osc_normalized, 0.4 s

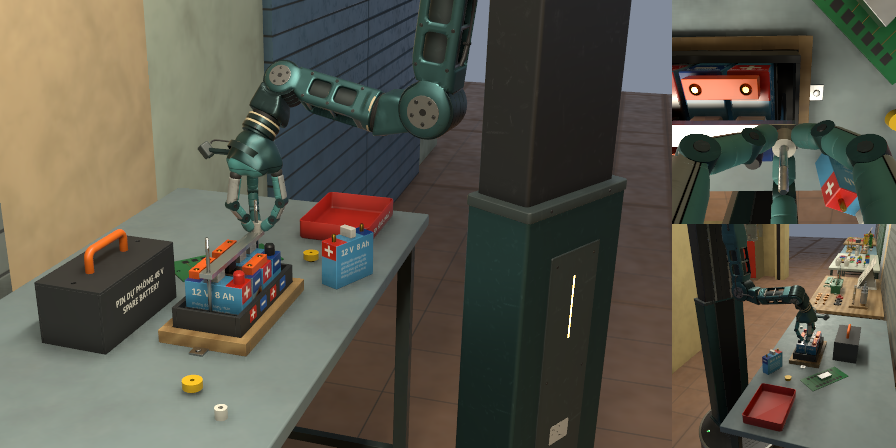R 347 183 915, 0 0 -100, 0 -100 0, 14, tips 0 -15 152, 14 8 152, -14 8 152. Base. Camera -842 1039 1450, 71 -62 -35, -66 -75 0

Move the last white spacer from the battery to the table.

[-0.001, 0.000, 0.088, 0.000, 0.000, 0.000, 1.00, 0.000, 0.007, -0.004, -0.006, -0.002, -0.001, 0.000, 0.000, 0.000, 0.000, 0.000, 0.000]
